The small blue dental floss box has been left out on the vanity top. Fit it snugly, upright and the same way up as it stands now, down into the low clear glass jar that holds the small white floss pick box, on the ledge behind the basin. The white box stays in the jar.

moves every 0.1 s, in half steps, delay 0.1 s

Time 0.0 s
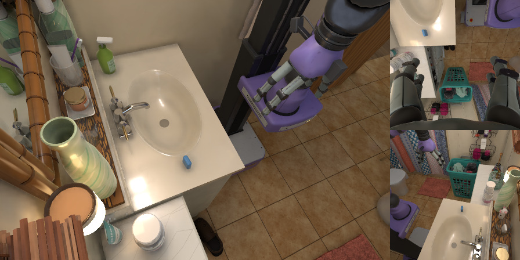C561 R564597329500600500592500538126t518426647i518574647m482574647r482426647e610563392

hold
R496506499t500506500i500494500m500494500r500506500
R490516500500502500500t500512500i500489500m500489500r500511500
R478534499498508503500i500489500m500489500r500511500
R468552499494518508500t500509499i500489499m500489499r500511499
R458568500488532516500t500506500i500489500m500489500r500511500
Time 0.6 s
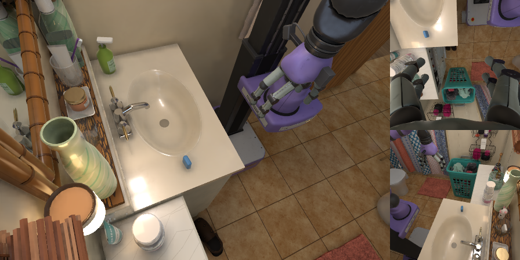C561 R560603328498600499594502534109t518438647i518563647m482563647r482437647e610563392

R448580500482548522500t500506500i500489500m500489500r500511500
R443588501475558524500t500506500i500488500m500488500r500512500
R442594502470562525500t500507500i500489500m500489500r500511500
R442596505464562523500t500507500i500490500m500490500r500510500
R444596506460562521500t500508500i500495500m500495500r500505500
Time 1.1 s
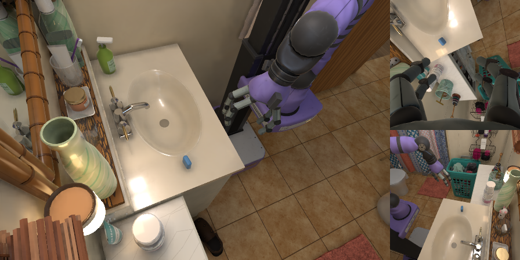C561 R545627328474595484596523483083t518447647i518546647m482546647r482454647e615562399

R443596508459560520500t500508500i500496500m500496500r500504500
R444596509456558517500t500501500i500499500m500499500r500501500
R457578508461546514500t500508500i500482498m500482498r500518498
R476548505474526508500t500499500i500499500m500499500r500501500
R486528502482516504500t500504500
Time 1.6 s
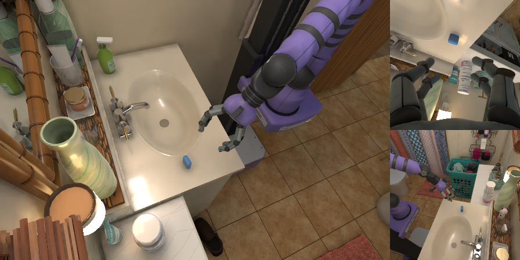C561 R530651329450582471571519432063t518457647i518535646m482535646r482465646e615562400

R486524502486512502500
R486524502488512503500t500503500
R488524503488514503500
R488524503486514502500
R486524502486512502500
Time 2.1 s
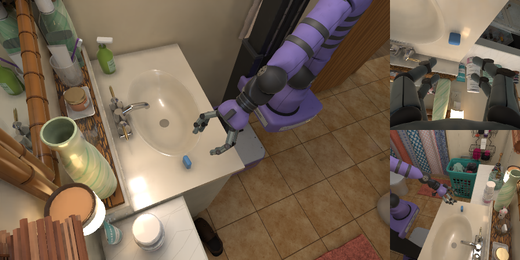C561 R527657330444576467561511421066t518459647i518540647m482540647r482460647e612562397

R487524501489508502500
R490522500492506501500
R490520500493506503500
R490522500493506503500
R490522500492506501500
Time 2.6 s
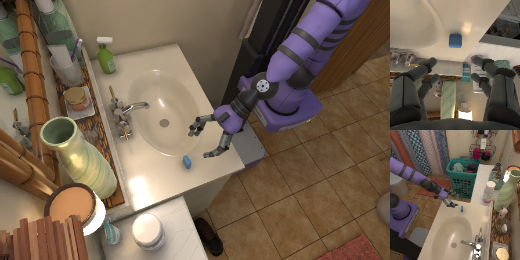C561 R523664330440572465555505417065t518459647i518541647m482540647r482459647e608563393

R490520500493506500500
R488522499494506501500
R484532496494504501500e453510493
R479540492e441514492
R480534493
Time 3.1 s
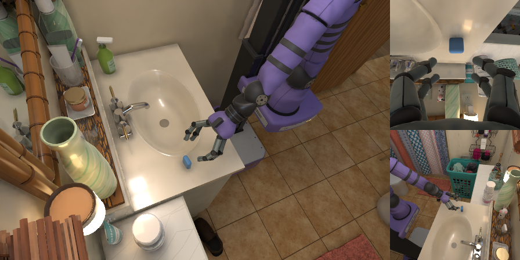C561 R520672330438570464551500414065t518459647i518541647m482541647r482459647e599565391

R490522493
R497510498
hold
hold
hold
R496500495t500505500i500495500m500495500r500505500
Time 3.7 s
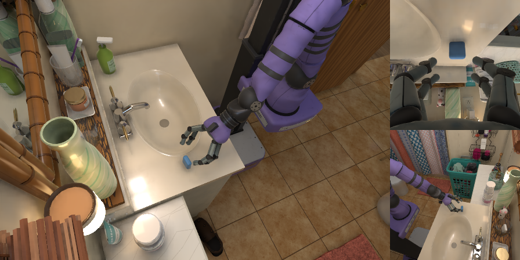C561 R518676328438570463551500414065t518459647i518541647m482541647r482459647e592567389

R493500490
R486508485500502500500t500505500i500495500m500495500r500505500
R481516482t500505500i500495500m500495500r500505500
R480520483500502500500t500504499i500495499m500495499r500505499
R482516487t500502500i500498500m500498500r500502500
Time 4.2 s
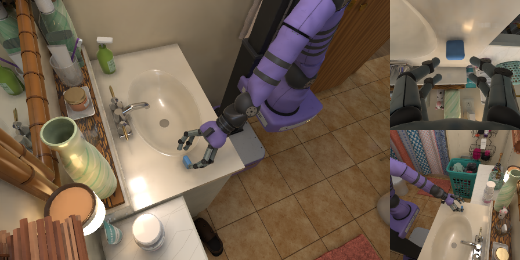C561 R514678325438570464550500413053t518466647i518535647m482535647r482465647e588569386

R489512492t500503499i500496499m500496499r500504499
R494508495t500500501i500500501m500500501r500501500
hold
R500500500t500499500i500501500m500501500r500499500
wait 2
Rt500506500i500494500m500494500r500505500
R500500500t500512500i500488500m500488500r500511500
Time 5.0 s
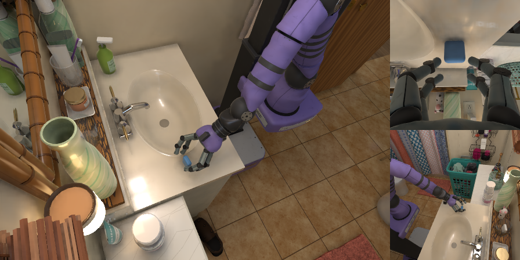C561 R512681323438570464550500413049t518467646i518532646m482532646r482468646e584571384

Rr500511500
Rt500504500i500496500m500496500r500504500
Rt500502499i500495498m500498499r500502499
Rt500505497i500489496m500495497r500505497
Rt500508497i500486496m500491497r500509497
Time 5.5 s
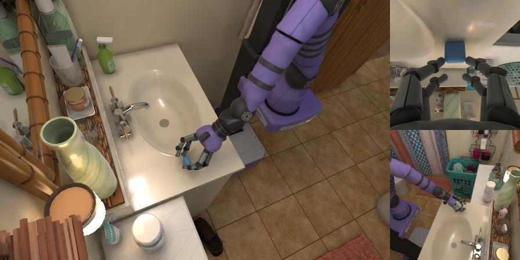C561 R512681323438570464550500413037t518474647i518527647m482523646r482477646e584571384

Rt500509497i500488496r500507498
R500500500t500511498i500486497m500493499r500506499
Rt500511497m500496499
hold
Rt500510497i500485496
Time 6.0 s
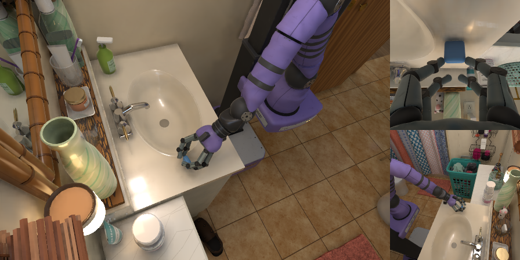C561 R512681323438570464550500413035t518475646i518526646m482513643r482486643e584571384

hold
hold
hold
R498500503
hold
